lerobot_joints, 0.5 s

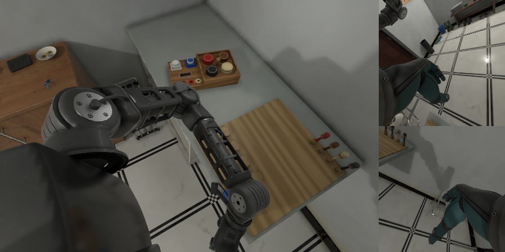R joints -54 54 47 131 58 -57 14, 367 -465 928, 0 0 -100, 100 0 0, 96, tips 15 -12 123, 21 106 124, 4 106 125, -13 107 122. L joints 45 29 -77 120 77 -73 -48, 245 -37 867, 1 0 -100, 63 78 0, 36, tips 15 -21 124, 24 -72 125, 6 -72 125, -10 -40 67. Torso joints 358. Base. Head 72 64. Camera 179 59 1501, 14 42 -90, 95 -31 0
{"right_j1.pos": -54.5, "right_j2.pos": 54.3, "right_j3.pos": 46.9, "right_j4.pos": 130.6, "right_j5.pos": 58.3, "right_j6.pos": -57.3, "right_j7.pos": 14.1, "right_grip.pos": 100, "right_thumb_x.pos": 15.0, "right_thumb_y.pos": -12.1, "right_thumb_z.pos": 123.1, "right_index_x.pos": 21.1, "right_index_y.pos": 105.7, "right_index_z.pos": 124.2, "right_middle_x.pos": 4.0, "right_middle_y.pos": 106.4, "right_middle_z.pos": 125.3, "right_ring_x.pos": -12.5, "right_ring_y.pos": 106.7, "right_ring_z.pos": 121.6, "left_j1.pos": 44.7, "left_j2.pos": 29.1, "left_j3.pos": -76.5, "left_j4.pos": 120.2, "left_j5.pos": 77.3, "left_j6.pos": -73.4, "left_j7.pos": -47.6, "left_grip.pos": 37, "left_thumb_x.pos": 14.9, "left_thumb_y.pos": -21.4, "left_thumb_z.pos": 124.4, "left_index_x.pos": 23.9, "left_index_y.pos": -72.4, "left_index_z.pos": 125.4, "left_middle_x.pos": 6.0, "left_middle_y.pos": -72.1, "left_middle_z.pos": 125.0, "left_ring_x.pos": -9.8, "left_ring_y.pos": -40.2, "left_ring_z.pos": 66.5, "t1.pos": 357.7, "forward.pos": 0.0, "left.pos": 0.0, "turn_left.pos": 0.0, "pan.pos": 71.9, "tilt.pos": 64.0}

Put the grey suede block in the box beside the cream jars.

{"right_j1.pos": -54.5, "right_j2.pos": 54.3, "right_j3.pos": 46.9, "right_j4.pos": 130.6, "right_j5.pos": 58.3, "right_j6.pos": -57.3, "right_j7.pos": 14.1, "right_grip.pos": 100, "right_thumb_x.pos": 14.9, "right_thumb_y.pos": -12.0, "right_thumb_z.pos": 123.1, "right_index_x.pos": 21.1, "right_index_y.pos": 105.6, "right_index_z.pos": 124.3, "right_middle_x.pos": 3.9, "right_middle_y.pos": 106.3, "right_middle_z.pos": 125.3, "right_ring_x.pos": -12.6, "right_ring_y.pos": 106.7, "right_ring_z.pos": 121.6, "left_j1.pos": 41.2, "left_j2.pos": 33.2, "left_j3.pos": -73.3, "left_j4.pos": 123.4, "left_j5.pos": 66.5, "left_j6.pos": -67.0, "left_j7.pos": -28.7, "left_grip.pos": 37, "left_thumb_x.pos": 15.0, "left_thumb_y.pos": -20.6, "left_thumb_z.pos": 124.5, "left_index_x.pos": 23.8, "left_index_y.pos": -72.4, "left_index_z.pos": 125.4, "left_middle_x.pos": 6.0, "left_middle_y.pos": -71.8, "left_middle_z.pos": 124.9, "left_ring_x.pos": -9.8, "left_ring_y.pos": -40.2, "left_ring_z.pos": 66.8, "t1.pos": 357.7, "forward.pos": 0.2, "left.pos": 0.0, "turn_left.pos": 0.0, "pan.pos": 71.8, "tilt.pos": 64.0}
